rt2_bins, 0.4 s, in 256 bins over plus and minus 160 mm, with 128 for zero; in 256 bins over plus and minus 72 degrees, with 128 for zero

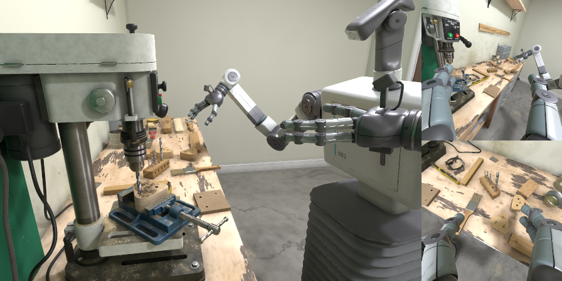R 458 -562 1049, 69 20 -69, 34 -94 7, 101, tips 0 -59 148, 12 59 148, -12 59 148. L 435 157 1215, 42 -90 -7, -89 -43 12, 126, tips 0 75 145, 12 -74 147, -12 -74 147. Camera 760 565 1338, -28 -90 -32, -95 30 -1

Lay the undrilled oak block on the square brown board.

0 145 109 56 127 149 123 25 128 119 126 128 135 126 128 135 126 128 128 128 128 128 128 0 128 128 128 128 128 128 128 128 128
